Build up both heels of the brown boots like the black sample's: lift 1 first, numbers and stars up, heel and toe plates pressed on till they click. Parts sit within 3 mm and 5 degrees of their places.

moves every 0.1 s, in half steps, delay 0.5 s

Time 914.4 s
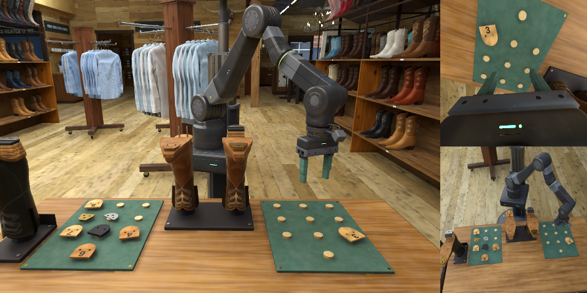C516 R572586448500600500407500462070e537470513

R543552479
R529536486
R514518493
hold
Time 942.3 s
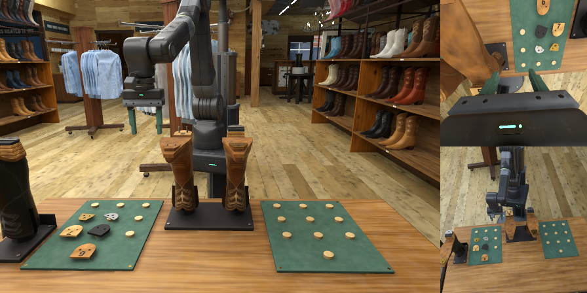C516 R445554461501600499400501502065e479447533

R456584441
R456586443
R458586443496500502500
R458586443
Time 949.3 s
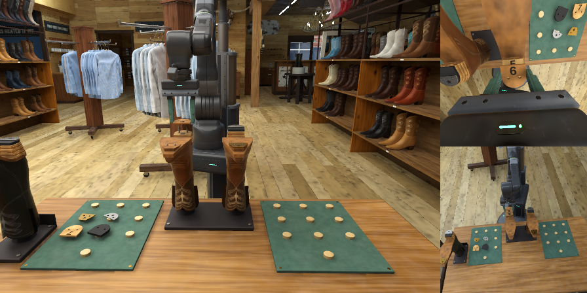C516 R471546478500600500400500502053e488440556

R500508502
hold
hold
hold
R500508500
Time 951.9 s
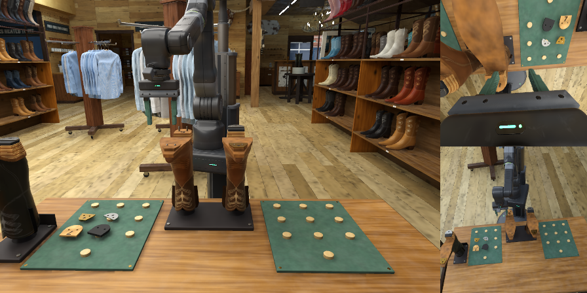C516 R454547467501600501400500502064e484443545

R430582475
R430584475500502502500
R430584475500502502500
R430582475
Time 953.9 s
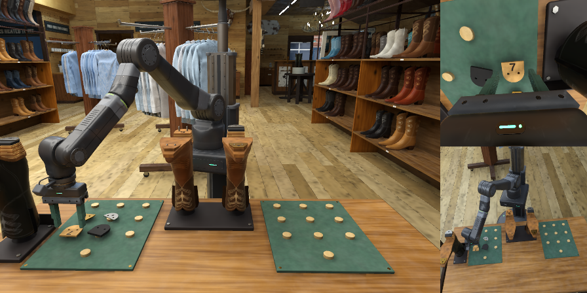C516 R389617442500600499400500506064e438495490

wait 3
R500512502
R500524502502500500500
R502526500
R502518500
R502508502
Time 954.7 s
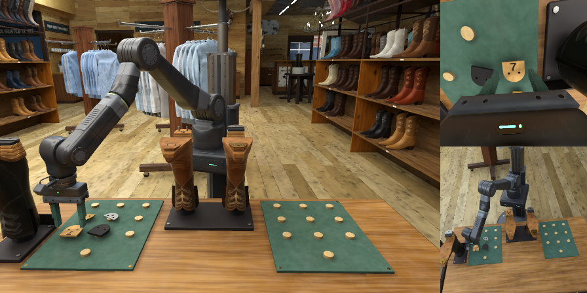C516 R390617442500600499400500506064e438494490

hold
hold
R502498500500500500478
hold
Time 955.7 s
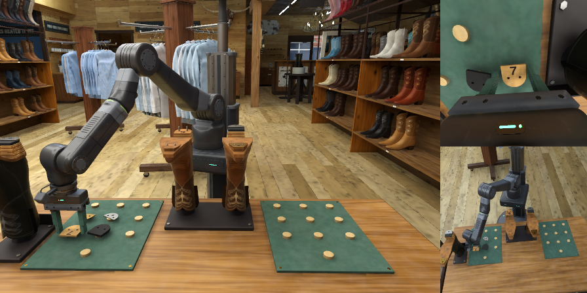C516 R390622442500600500400500506064e437498488

R506450504
R523426512
R542412521
R556410526
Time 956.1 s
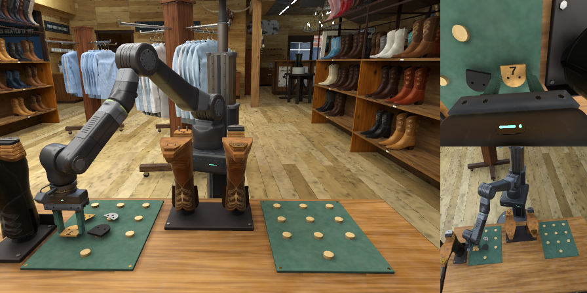C516 R390622442500600500400500506052e437498488

R564414531
R569416533
R569416533500498500500
R571418533
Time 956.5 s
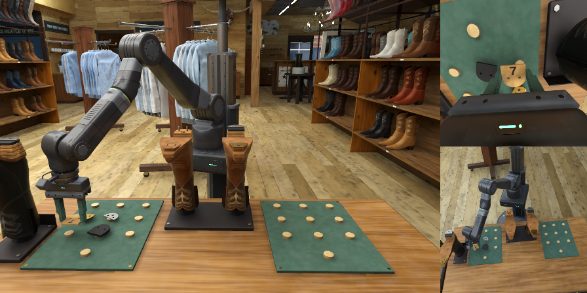C516 R393611444500600500400500506052e440491491

R571420533
R571420533500498498500
R571422535
R571422535
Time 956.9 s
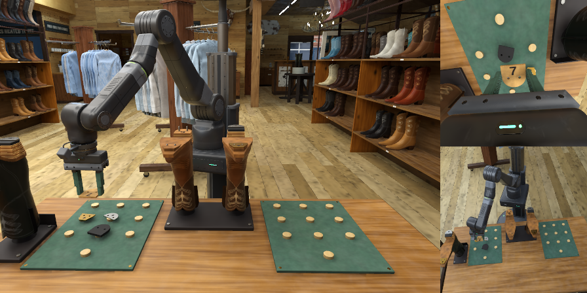C516 R406592450500600500400500506052e451474500

R573422535502498500500
R573422535
R573424535
R575426537500498498500
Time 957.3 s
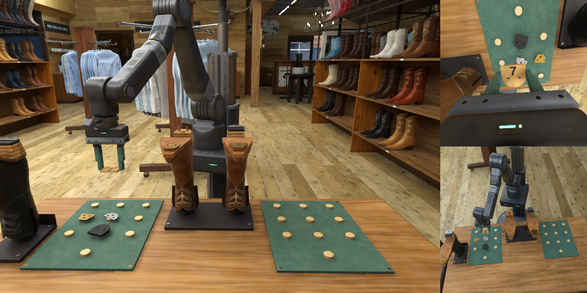C516 R421575457500600499400500504052e463459513

R579432536
R587446538
R593462537
R591482536
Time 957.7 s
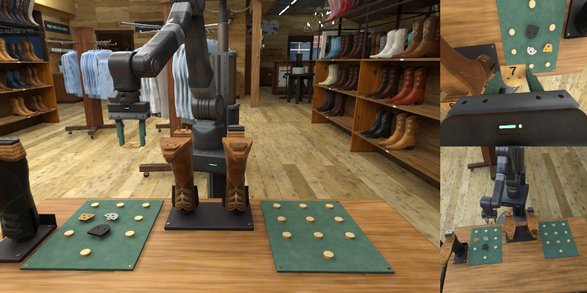C516 R437559464499600500400499503052e474449528

R582500530
R564508523
R543508515
R521504507
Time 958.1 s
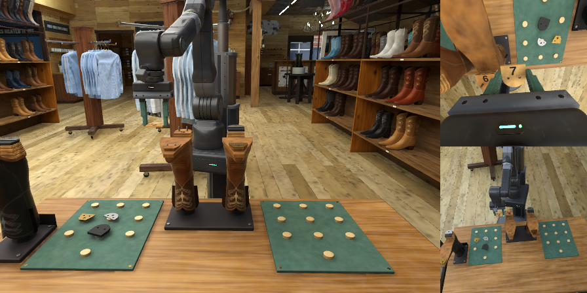C516 R454546472500600500400500503052e483442545

R506502504
hold
hold
hold
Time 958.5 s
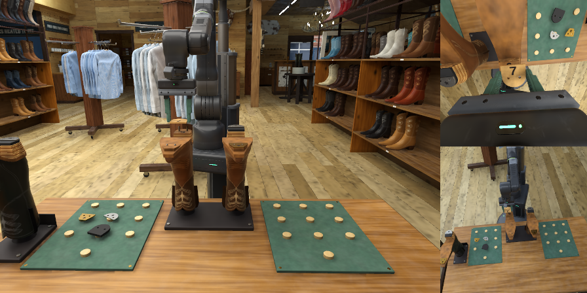C516 R470546478500600500400500503052e487441555

hold
hold
R498500500
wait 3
R500510500502500502500
R500520500
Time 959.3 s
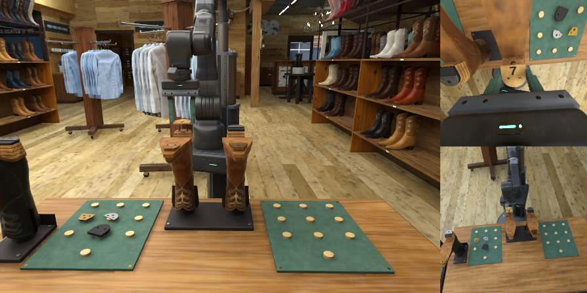C516 R471546478500600500400500502052e488440556

R500524500
R500518500
hold
R500502502
hold
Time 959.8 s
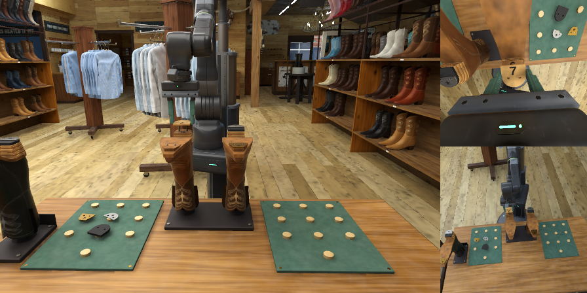C516 R471548478500600501400500503052e488441555

hold
R500508500
R500516500500500502511
R500514500
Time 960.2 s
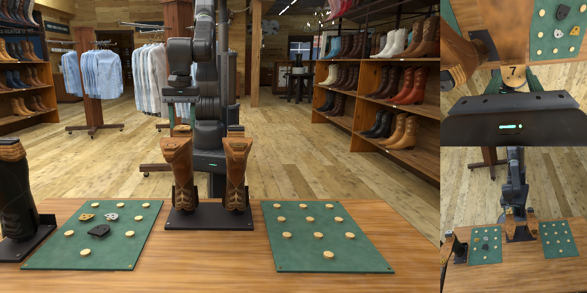C516 R471551478499600501400499503052e488441553

R500504502
hold
hold
hold
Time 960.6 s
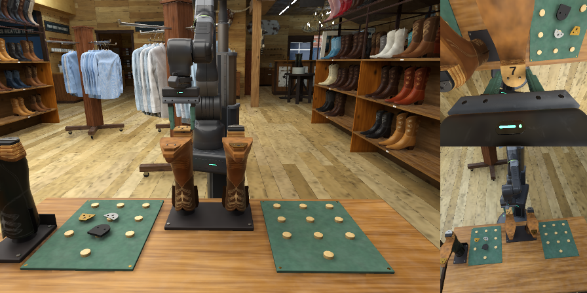C516 R471552478499600501400499503052e488441552

R500494500
R498474500
R494452496
R471452482
R445466466500502500500
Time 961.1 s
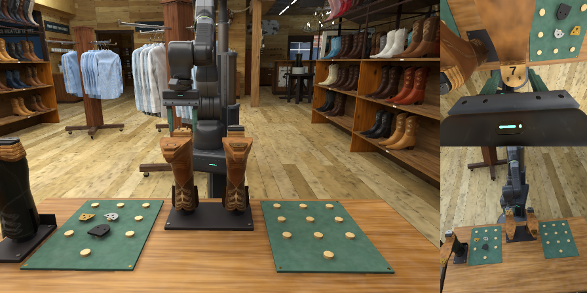C516 R471554478499600501400499503063e488441551

R422494453500508498500
R410518450500512500500
R410544454500514500500
R419562460498514500500
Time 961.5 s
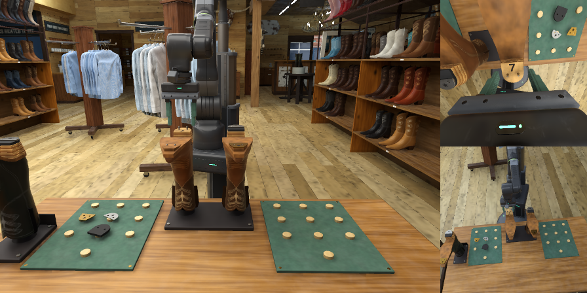C516 R470547477499600501400499502063e488441554

R429576465498516500500
R438586468498516500500
R444592470498516500500
R448594472498516502500
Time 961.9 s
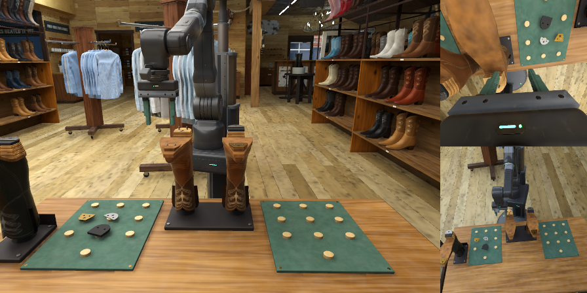C516 R453547468499600501400499509063e484443544

R450594472498516502500
R450594470498514500500
R450594472498512500500
R452594471498510500500
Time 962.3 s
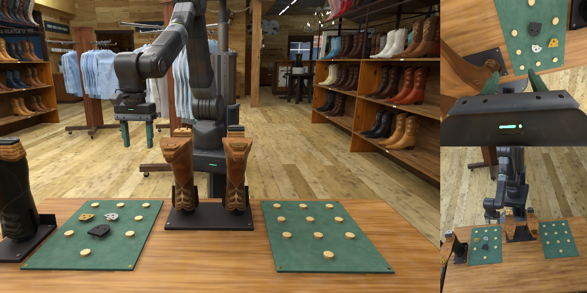C516 R438564460500600500402500520063e476449527

R452594471498508500500
R452594471500506500500
R454588473
R460578477
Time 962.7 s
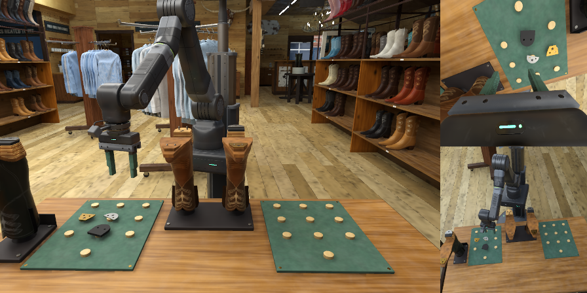C516 R427584453500600500405500530063e466460510

R469560482498500502500
R479542487
R489520493
hold
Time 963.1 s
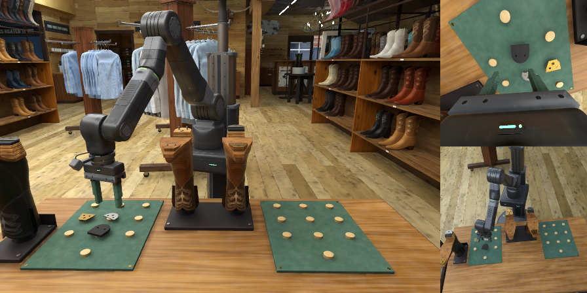C516 R416605447501600500407501536063e456475496

hold
hold
hold
hold
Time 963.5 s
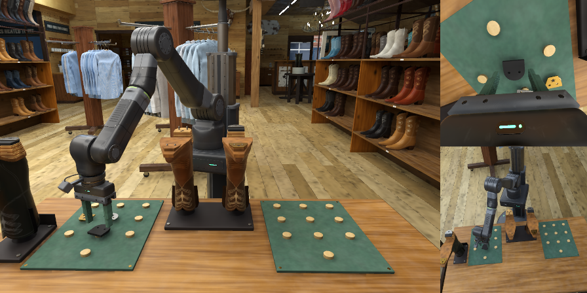C516 R410617443500600500407500536063e450487489

R502498502
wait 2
R502510502
R502524502
R500526502
R500518502
R500508502
hold
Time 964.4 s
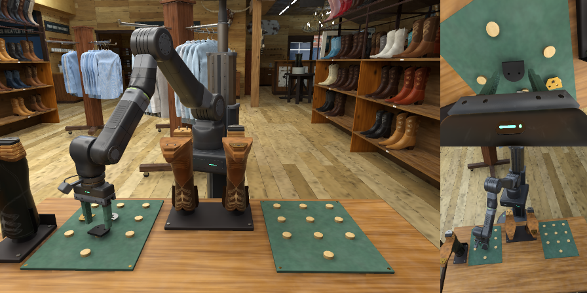C516 R410617443500600500407500535063e450487489

hold
R502498502500500500478
hold
hold
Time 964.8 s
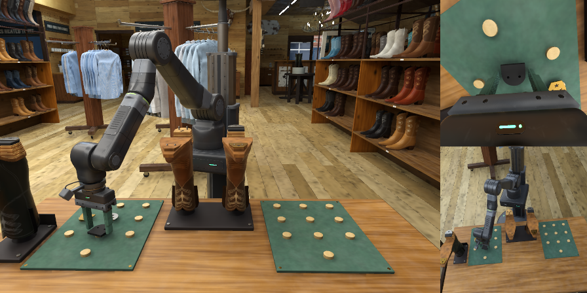C516 R410622443500600500407500535063e449491487

hold
hold
hold
R500486500
R502464502
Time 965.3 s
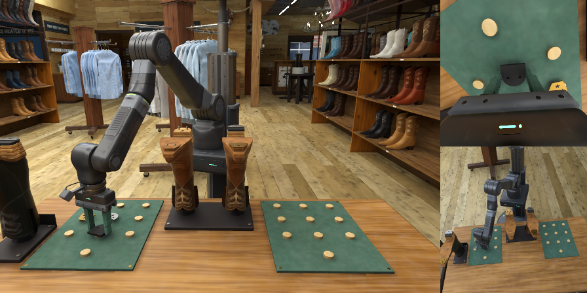C516 R410622443500600500407500535052e449491487

R511438507
R525416514502498500500
R537404519502496500500
R548402525500494500500
R552406528500490500500
R554408530500488500500
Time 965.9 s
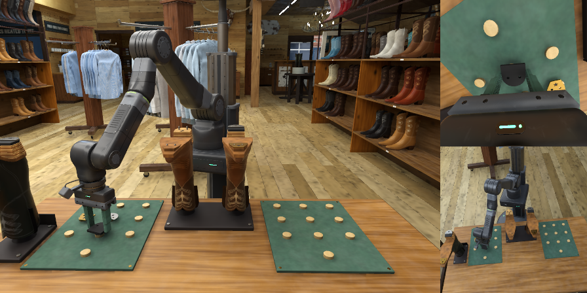C516 R410619443500600500407500535051e449488488

R554408532502488500500
R556408532502486500500
R556410532500484500500
R558412532500484498500
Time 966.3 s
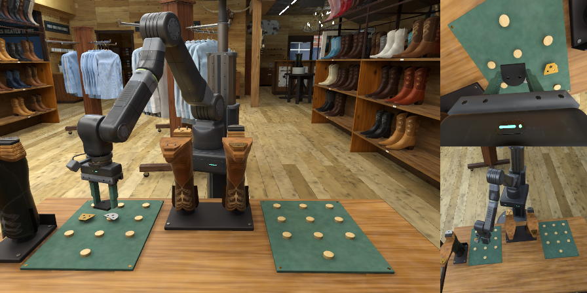C516 R417600447500600500406500533051e457474497

R558412532502484498500
R559412534502484500500
R561414536500486500500
R563418538500486500500
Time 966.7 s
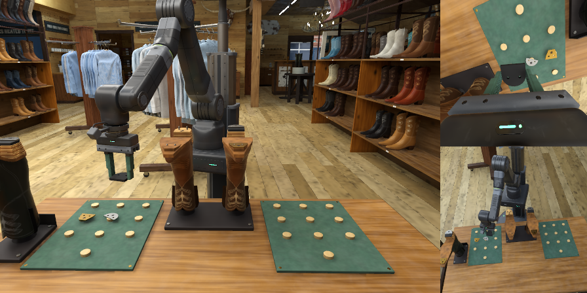C516 R429580453499600500403499524051e467459511

R569428543502488498500
R578444549502490498500
R580466550
R578490549500498500500
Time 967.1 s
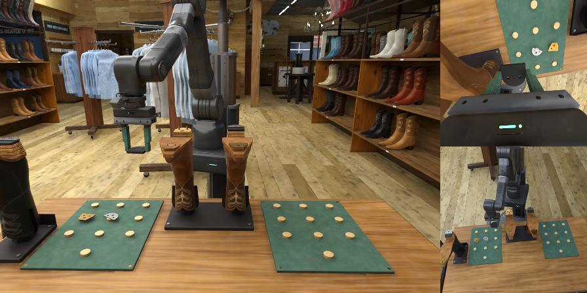C516 R441562460500600500401500512051e476449527

R565504541
R546508531
R527506518
R513504507
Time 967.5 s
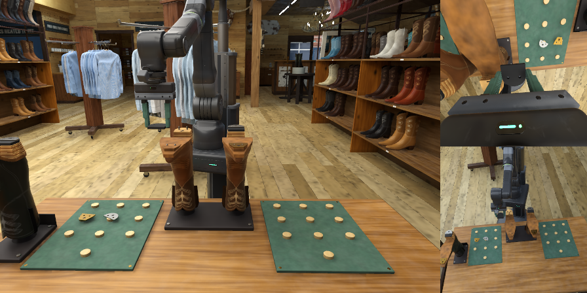C516 R456546469500600500400500503051e484443545

hold
hold
hold
hold
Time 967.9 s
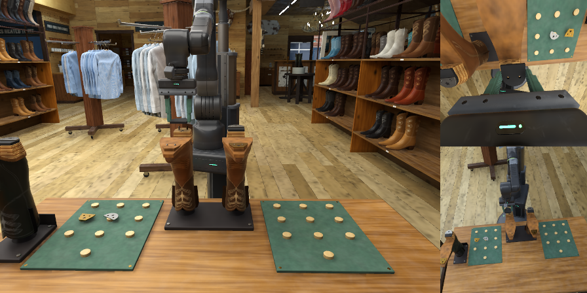C516 R470546478499600500400499502051e488441555

hold
R498500500
hold
hold
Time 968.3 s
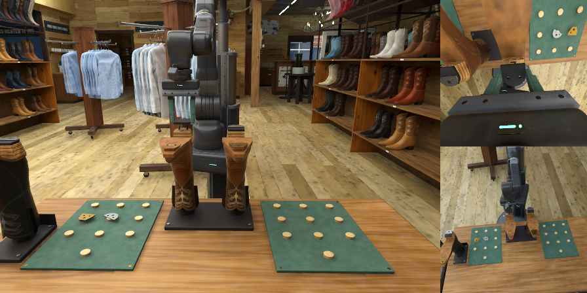C516 R471546478500600500400500502051e488440556

hold
R500510502
R500520504
R500522504
R500516502498500500500
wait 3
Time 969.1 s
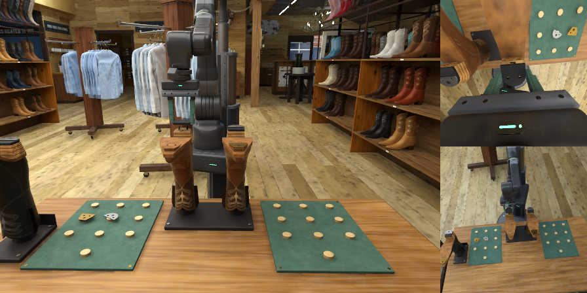C516 R471547478500600500400500502051e488441556

R500504500
R500508500500500500511
hold
R500502502
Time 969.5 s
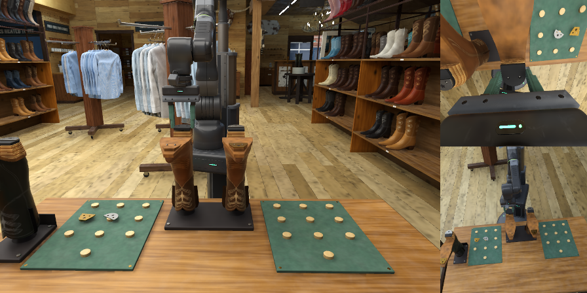C516 R471551479500600499400500502051e488441554

hold
hold
hold
R498494500
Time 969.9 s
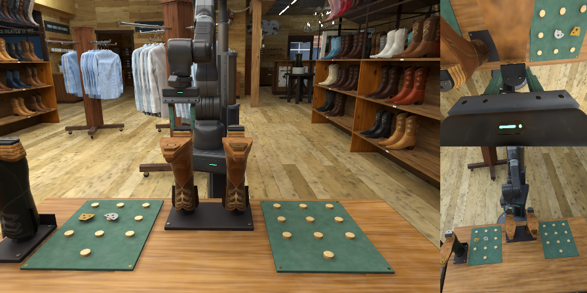C516 R471552479500600500400500502051e488441553

R496476500
R488458499
R462456497500502498500
R433468491500506498500
R411496486500512500500
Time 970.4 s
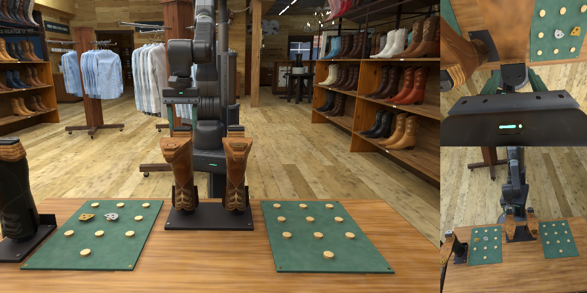C516 R471552479500600500400500502062e488441553

R405522485502518502500
R411550484502524502500
R423570484500526502500
R435582485500526502500
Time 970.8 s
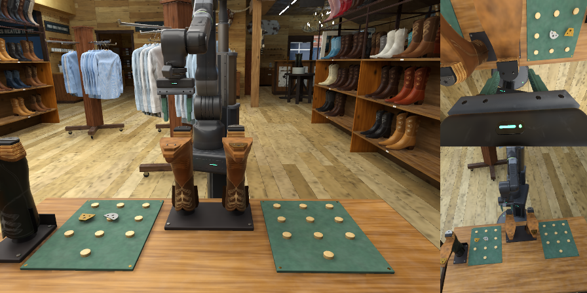C516 R466544478501600499400501504062e487440556

R445588486500524500500
R449592486498524500500
R451594486498524502500
R453594485500522502500
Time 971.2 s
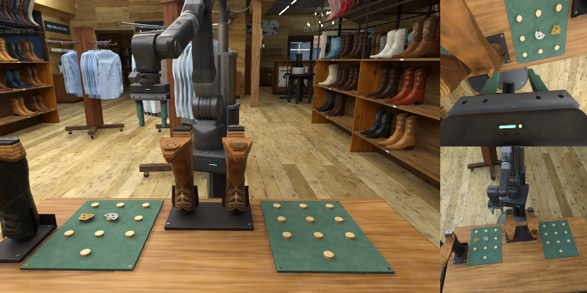C516 R447551474500600500402500518062e482442546

R453594485500520502500
R453592487500518500500
R453592487498514500500
R453594487498510502500
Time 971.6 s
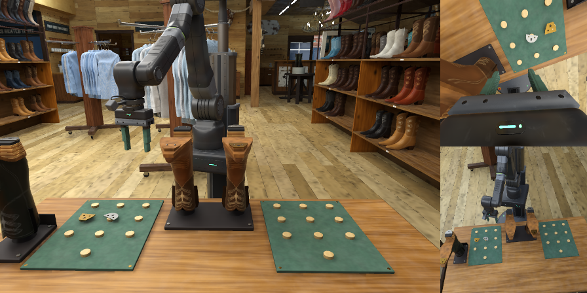C516 R434570471501600500406501535062e474448530

R455592487500508502500
R457584489
R461574489
R471558492
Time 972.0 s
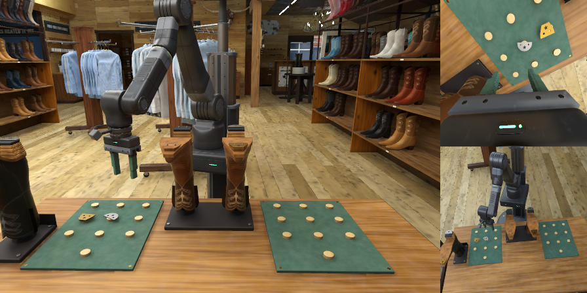C516 R424590468501600501413500548062e463458514

R481540493
R492518499
R498504500
R500498500
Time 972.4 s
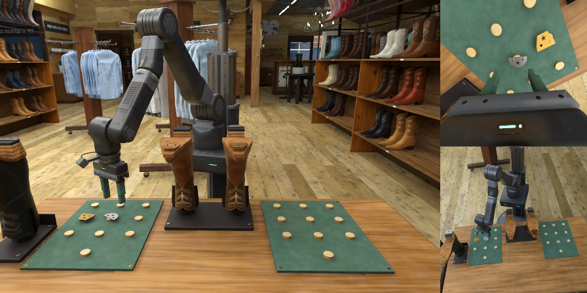C516 R414610465500600501415500552062e452472501

hold
R500502502
R500512502
R502522500
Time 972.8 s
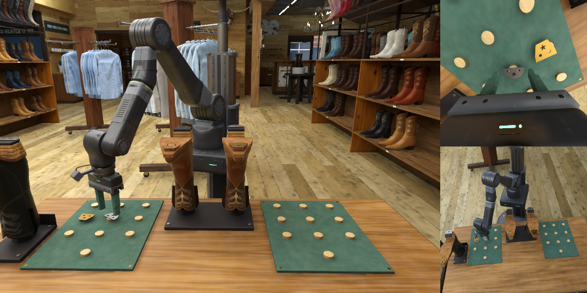C516 R410617464500600501415500552062e447480496

R502524500
R502520502
R500510502
hold
hold
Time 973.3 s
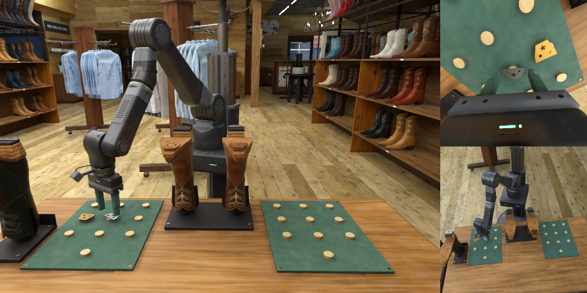C516 R410618464500600500415500552062e447481496

R502498502498500500478
hold
R502498502500500500500
hold
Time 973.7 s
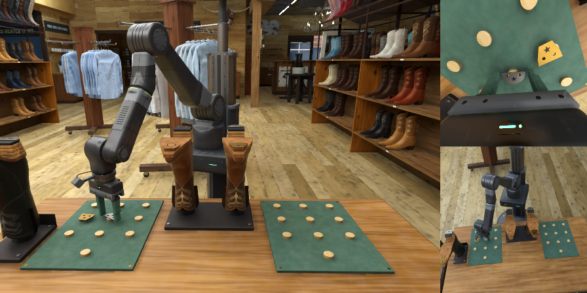C516 R410623463500600501415500552062e446484493

hold
hold
R500496500
R500478502
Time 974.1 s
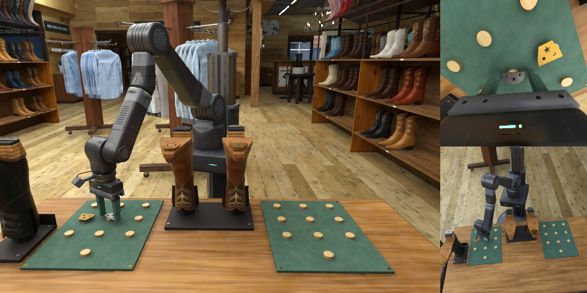C516 R410623464500600500415500552062e446483494

R504452502
R514426505
R527408510500496500500
R539402513500492500500
R545404515500488500500
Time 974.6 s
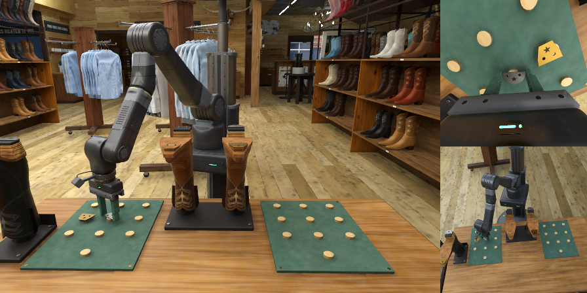C516 R410622463500600500415500552051e446483494

R549406516502484500500
R551406516502482500500
R551408516500480498500
R551408518500476498500
